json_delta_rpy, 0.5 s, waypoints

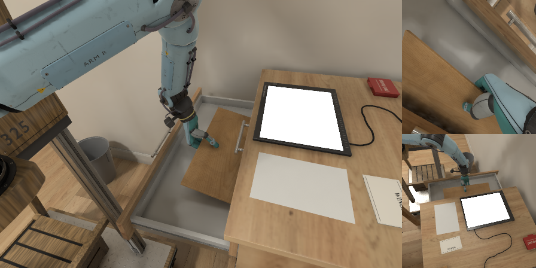R 524 412 717, 90 1 -43, -43 -2 -90, 6, tips 14 37 124, 20 58 126, 3 58 126, -14 58 123, -28 59 110. Camera 672 -172 1290, -24 72 -65, 96 29 -3

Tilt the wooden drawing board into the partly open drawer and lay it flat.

{"arm": {"position": {"x": -7.1, "y": -0.1, "z": -20.7}, "rotation": {"roll": 0.2, "pitch": 17.5, "yaw": 0.1}, "grip": 0.18, "thumb": {"thumb_x": 0.8, "thumb_y": -5.8, "thumb_z": -0.6}, "index": {"index_x": -0.1, "index_y": 6.3, "index_z": -0.8}, "middle": {"middle_x": 0.0, "middle_y": 4.0, "middle_z": -0.9}, "ring": {"ring_x": 1.1, "ring_y": 6.0, "ring_z": -0.9}, "little": {"little_x": 0.2, "little_y": 5.6, "little_z": -1.2}}}
